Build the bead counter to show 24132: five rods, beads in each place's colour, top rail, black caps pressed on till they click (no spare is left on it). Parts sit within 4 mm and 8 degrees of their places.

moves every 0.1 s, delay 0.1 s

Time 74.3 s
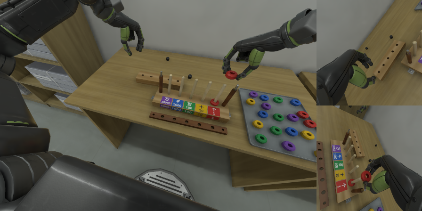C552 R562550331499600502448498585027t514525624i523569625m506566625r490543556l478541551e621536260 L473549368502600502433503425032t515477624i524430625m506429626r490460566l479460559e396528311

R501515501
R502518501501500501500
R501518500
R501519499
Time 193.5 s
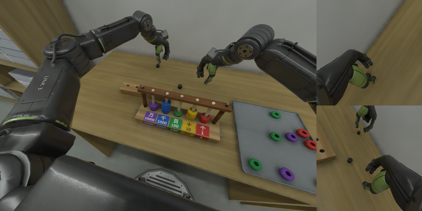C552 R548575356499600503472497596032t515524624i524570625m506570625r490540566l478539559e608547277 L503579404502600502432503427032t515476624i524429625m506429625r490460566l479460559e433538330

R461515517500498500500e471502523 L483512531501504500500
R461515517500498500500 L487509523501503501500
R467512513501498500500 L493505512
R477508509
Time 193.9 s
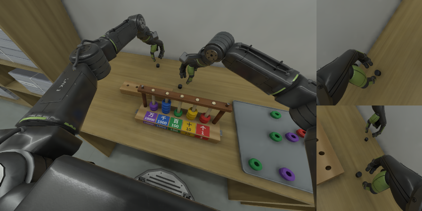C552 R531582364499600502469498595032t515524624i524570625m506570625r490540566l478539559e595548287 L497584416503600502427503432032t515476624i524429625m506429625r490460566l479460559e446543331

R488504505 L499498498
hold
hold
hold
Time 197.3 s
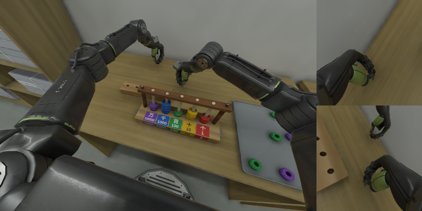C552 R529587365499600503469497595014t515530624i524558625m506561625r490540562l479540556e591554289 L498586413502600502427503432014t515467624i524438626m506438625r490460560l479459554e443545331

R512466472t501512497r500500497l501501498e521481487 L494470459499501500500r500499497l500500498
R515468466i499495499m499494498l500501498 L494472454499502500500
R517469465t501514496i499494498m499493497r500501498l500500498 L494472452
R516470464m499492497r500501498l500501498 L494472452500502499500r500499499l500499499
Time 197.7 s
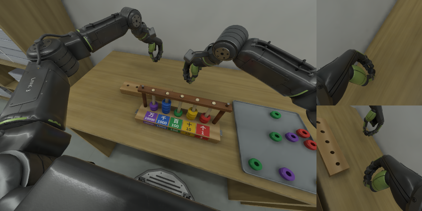C552 R535573352499600503469497595014t515531624i524558625m506561625r490540559l479541553e601546284 L495573396502600502426503433014t515467624i524439625m506438625r490459557l479459552e424538328

R516470463 L494472452499502499500
R516471462m500492497r500501499l500501499 L494473452499502500500e476486486
R517474461 L494475451499502500500r499499499l500500499
R518477460 L493477450499502500500
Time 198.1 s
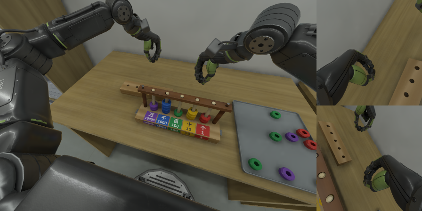C552 R541560336499600504469496595013t515531624i524557625m506561625r490541557l478542551e610540275 L491562375502600503424504435014t515467624i524439625m506438625r490458557l478458552e410533321

R519481458r499501499 L493479449499502500500
R519484457e521492469 L493482448499502500500
R518488458 L493486447499502500500
R516492463 L493489447499502500500
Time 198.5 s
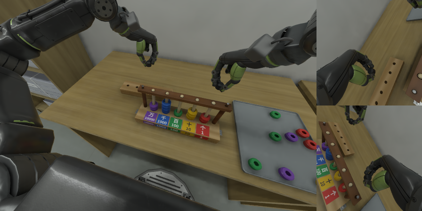C552 R549553318499600504469496595013t515531624i524557625m506561625r490542556l478542551e619537263 L488554353503600503423504437014t515467624i524439625m506438625r489458556l478458551e400530314

R512496471 L493492448
R508498481 L494495453499501500500e487495486
R504499491 L495497463
L497498476499501500500
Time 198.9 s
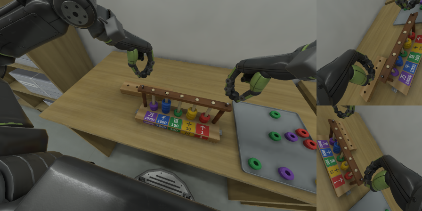C552 R554552307499600503469497595013t515531624i524557625m506561625r490542556l478542551e624536253 L485552332503600503422504438014t515467624i524439625m506438625r489458556l478458551e393529308

L499498489
hold
hold
hold
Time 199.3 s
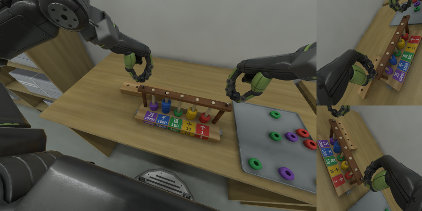C552 R554552307499600503469497595013t515531624i524557625m506561625r490542556l478542551e625536253 L484552327503600502422503438014t515467624i524439625m506438625r489458556l478458551e391528306

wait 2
R499499500 L500500500
Rt500513496r500501500
L500499500
hold
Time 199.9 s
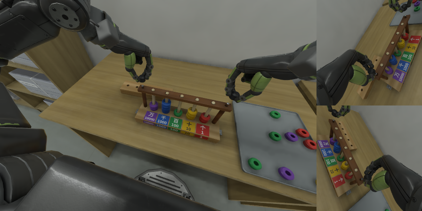C552 R554552307499600503469497595013t515531624i524557625m506561625r490542556l478542551e625536253 L484552328503600502422503438014t515467624i524439625m506438625r489458556l478458551e391528306

hold
R499504498 L499503499501500499500t500488496i498508497m500506497r500499500
R498509498501500500500 L498508499501500498500
R498511499501500499500 L498510499500500498500
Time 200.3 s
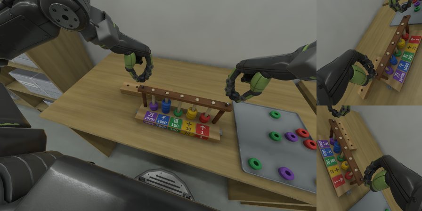C552 R553553307499600503469497595013t515531624i524557625m506561625r490543556l478542551e625537253 L484553328503600502422504438014t515467624i524439625m506438625r489457556l478458551e391529306

R499510499501500499500 L499510499500500498500
R499510499 L500510499
R500509499 L500509499
R500506499 L500505499
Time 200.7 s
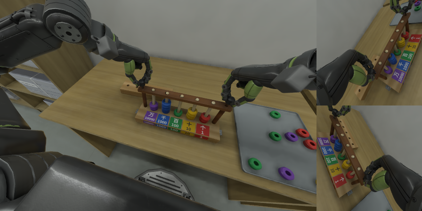C552 R553558307500600504469496595013t515531624i524557625m506561625r490543556l478542551e625539252 L484557328506600502422506438014t514468624i523439625m506438624r490457556l478458551e389532305

hold
R500499499
hold
Lt501490498i499505499m500504499
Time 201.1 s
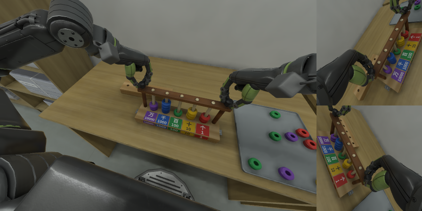C552 R553559307500600504469496595013t515531624i524557625m506561625r490543556l478542551e625540252 L484559328506600502422506438014t514468624i523439625m506438624r490457556l478458551e388533304

Rt500513496m500491496 L500501499t500497499i500502499m500501499
L500502499t500501500i500499500m500499500
Lt500503500i500497500m500497500
hold
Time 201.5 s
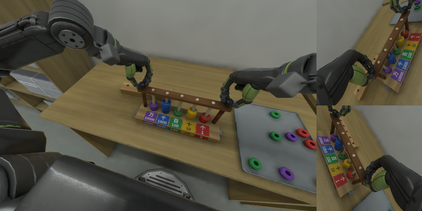C552 R553559307500600504469496595013t515531624i524557625m506561625r490543556l478542551e625540252 L484560328506600502422506438017t514469624i524438625m506437625r490457556l478458551e388533304

L500495499
L500491499t501495500i500504500m501504500r500503510l501502509
L500488500500500502500
L500487501500501503500t501495500i500505500m500504500
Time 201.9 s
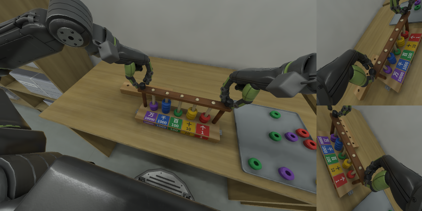C552 R553559307500600504469496595013t515531624i524557625m506561625r490543556l478542551e625540252 L484558328506600502422506438019t514470624i524437625m506436625r490458559l478460553e389532305

L501491500500501502500t501496500i500505500m500504500l500500502
L500496499500500501500t500496500m500504500
L500501499t501500500i500501500m500500501
L500504499t501495498i500503499m500502499r500500499l501500499
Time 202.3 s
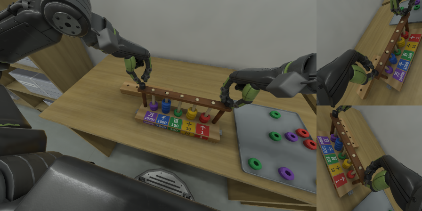C552 R553559307500600504469496595013t514531624i524557625m506561625r490543556l478542551e625540252 L484555328503600502421503439007t515464624i524443625m506441625r490460566l478461560e390530306

L500506499t500501500i500501500m499500500r501500500l501500500
L500507499t500497499i500502499m500502499
L500507499t500493498i499503499m500504499r500499498l500500498
L499507499t501492498r500500497
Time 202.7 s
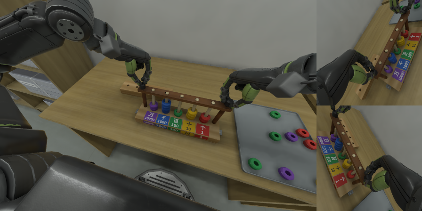C552 R553559307500600504469496595013t514531624i524557625m506561625r490543556l478542551e625540252 L484557328503600502421504439004t515462624i524445625m506442625r490460566l479461559e390531306

L499510499t500495499i499501500m500503500l500500497
L499512499t500496499m500503499r500500497
L499512499l500499498
Ll500499498
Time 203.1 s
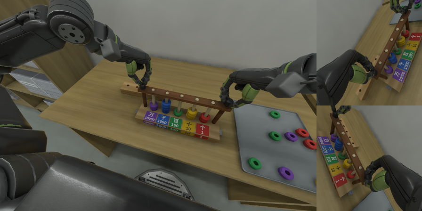C552 R553559307500600504469496595013t514531624i524557625m506562625r490543556l478542551e625540253 L484558329504600504421505438002t516461623i523445625m506442625r490460562l479461556e390532306

Rt502513496m500490495 L499512499r500499498
hold
R500500500t502510498i499497499m500492497 L499510499
R500501500t500503499i500499499m500497499 L499501499
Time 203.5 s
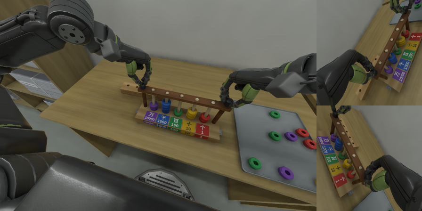C552 R553559307500600504469496595013t514532624i524557625m506562625r490543556l478542551e625540253 L484558329504600504421505438003t515461623i523445625m506442624r490459560l478460554e390532306

R500502500t499499500i500501500m500501500 L497489499m500502500e502492499
R500502499t499497500i500503500m500503500 L491473499t500504500i501494500m500496500r500500501l500500501
R500499498t500497500i500504500m500504500 L484462498t499521503i501480502m500481502r500501504l500500502
R499495499 L476463497t499530502i501476501m500477501r500501505l500500503
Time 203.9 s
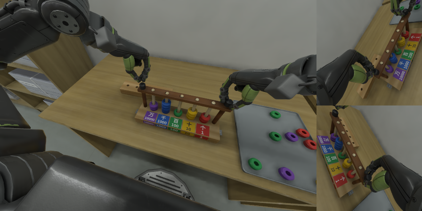C552 R553560307500600504469496595017t514529624i524559625m507564625r490543556l478542551e625540252 L482552328503600502421503439001t516459623i523445625m506443624r490459560l478460555e390529305

R499490500t501506500i499497501m500495500r500497510l501497509 L471468497t500525500i500481500m500480500r500501505l500500502
R500487500t501506500i499497501m500495500 L474476498t500514499i500488499m500489499r500500502l500500502
R501487501499500501500t501506500i500495500m500495500 L482484498r499500501
R501491500t500505500m500495500 L492491499m500498500l501501502
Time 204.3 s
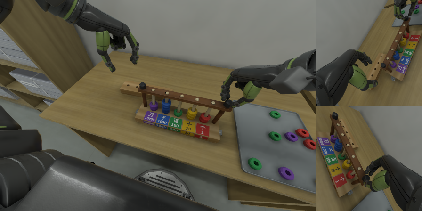C552 R553557307500600504469496595014t515532624i524559626m507562625r490540564l479539558e625539253 L471539327503600502421504439056t515489624i524419626m506417625r491460566l478460558e386529300

Rt500504500i500498500 Ll500501501
R501502499t500504499i499497499m500497499r500501499l500500499 Ll500501501
R500505500t501500500i500499500m500499500r500501500
R500506499t500501500 L500500499
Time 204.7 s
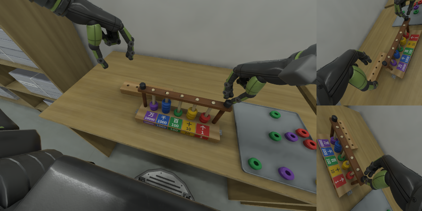C552 R553555307499600503469497595005t515537624i524556625m507557625r490540566l479539560e625538253 L469537327503600502421504439060t515491624i524416625m506416625r490460566l478461559e385529299

R500507499i500501500 Ll501500500
R501507499l500500501
R501509499
R501512499m499497499
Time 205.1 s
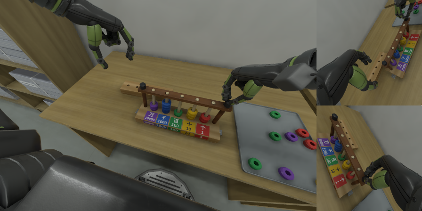C552 R553557307499600504469496595005t515537624i524556625m507559626r490541566l479539559e625539253 L469537327503600502421504439060t515491624i524416625m506416625r490460566l479461559e385529299

R501513500
Rm500495498
Rt501500501m500494498
hold
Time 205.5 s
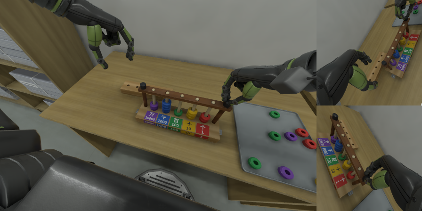C552 R553558308499600505469495595006t514537624i523556625m506560627r490541566l478539560e626540253 L469537327503600502421504439060t515491624i524416625m506416625r490460566l479461559e385529300

Rm500493497
Rm500493497
Rm499492496
L502500503
Rm499491496 L502500504
Rm500490496
Rm500490496 L502500502
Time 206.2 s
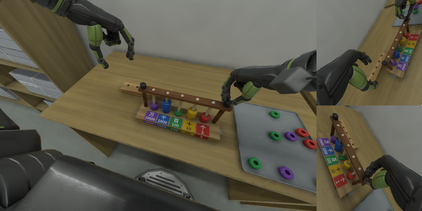C552 R553558308499600504469495595006t515537625i523556625m506559626r490541566l478539560e626540253 L469537328503600502421504439060t515491624i524416625m506416625r490460566l479461559e386529300

hold
R502512500m499489495
R502510500t499502499
R502500500m500488495
R504488499t499495499i500508500m500496495e500492499
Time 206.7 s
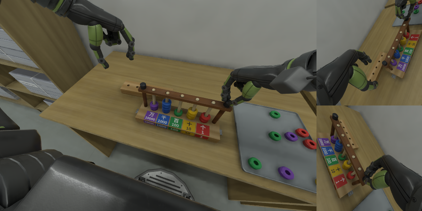C552 R553558308499600504469496595007t515536625i523556625m506559626r490541566l478539560e626540253 L469537328503600502421504439060t515491624i524416625m506416625r490460566l479461559e386529300

R509473495t499480499i500515500m500508496e501484493
R515462489t500472500i500521501m500524501e502483489
R521463483t500479500i500521500m500523503
R523469481t500490500m500518502
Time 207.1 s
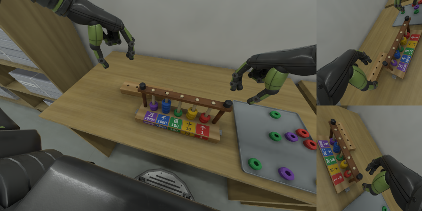C552 R557546304499600503469497595044t515514624i524574626m507571624r490541566l478539560e626535250 L469537328503600502421503439060t515491624i524416625m506416625r490460566l479461559e385529299

R520477485
R514485490
R507493495
R502497498
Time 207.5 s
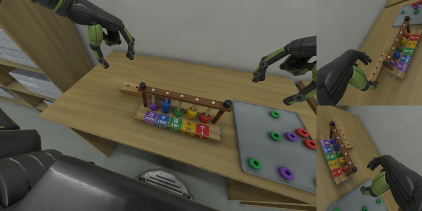C552 R565537298499600504468496595061t515509624i524584625m507584625r490541566l478539560e628533243 L469537328503600502421503439060t515491624i524416625m506416625r490460566l479461559e385529299

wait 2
R500500500
hold
R500501500
hold
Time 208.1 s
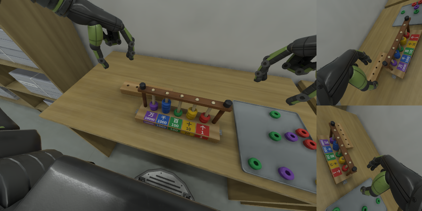C552 R565537298499600503468497595061t515509624i524584625m507584625r490541566l478539560e628532242 L469537328503600502421503439060t515491624i524416625m506416625r490460566l479461559e385529299

R500500500
hold
hold
hold
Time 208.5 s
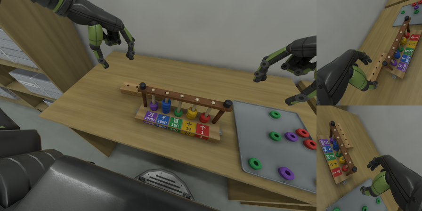C552 R565537298499600503468497595061t515509624i524584625m507584625r490541566l478539560e628533242 L469537328503600502421503439060t515491624i524416625m506416625r490460566l479461559e385529299

hold
hold
hold
hold
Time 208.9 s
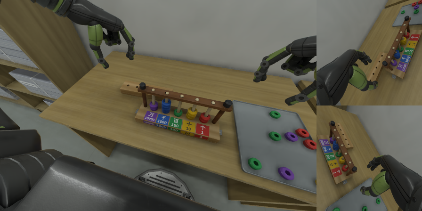C552 R565537298499600503468497595061t515509624i524584625m507584625r490541566l478539560e628533242 L469537328503600502421503439060t515491624i524416625m506416625r490460566l479461559e385529299

done
